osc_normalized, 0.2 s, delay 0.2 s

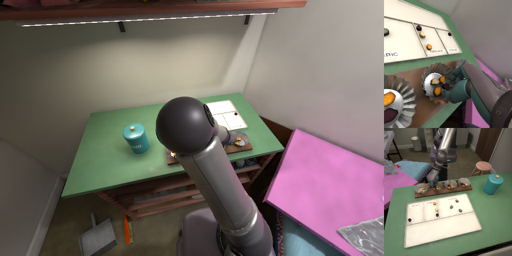R 476 -43 38, 0 0 -100, 73 -68 0, 8, tips 15 31 125, 15 63 126, 6 44 66, -10 42 59, -22 40 54. Base. Camera 21 151 691, 67 -3 -74, -5 -100 0

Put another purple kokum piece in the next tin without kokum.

[0.015, 0.015, 0.002, 0.000, 0.000, 0.000, 1.00, 0.000, 0.000, 0.000, 0.000, 0.000, 0.000, 0.000, 0.000, 0.000, 0.000, 0.000, 0.000, 0.000, 0.000, 0.000, 0.000, 0.000, 0.000]
